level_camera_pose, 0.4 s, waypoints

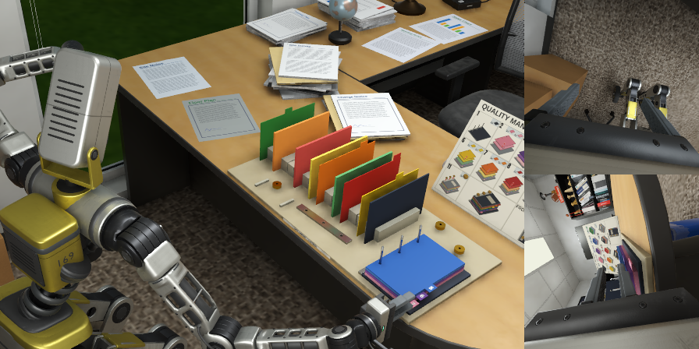R 368 1172 1106, 80 1 61, -1 100 0, 22. L -504 1053 1702, 0 100 0, 76 0 -65, 110. Base. Camera 1972, 1 59 81, 100 -2 0
R592793527580501561499600500022 L374763676500600500576500435110 B500500500

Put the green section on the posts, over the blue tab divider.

R579785532577517562495598479022
